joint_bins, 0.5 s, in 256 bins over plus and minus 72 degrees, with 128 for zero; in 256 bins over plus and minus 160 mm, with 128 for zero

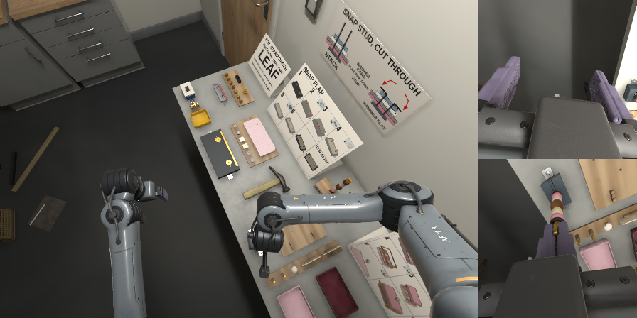R joints 40 28 -92 107 -76 -49 166, 230 -87 208, 0 0 -100, -3 -100 0, 6. L joints -2 -1 3 102 -2 -100 -1, 420 260 264, 0 0 -100, 0 -100 0, 94. Torso joints 755. Base. Camera 215 -9 1042, 36 -6 -93, -17 -99 0

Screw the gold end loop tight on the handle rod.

128 128 128 128 128 128 128 109 128 128 128 128 128 128 128 255 128 128 128 128
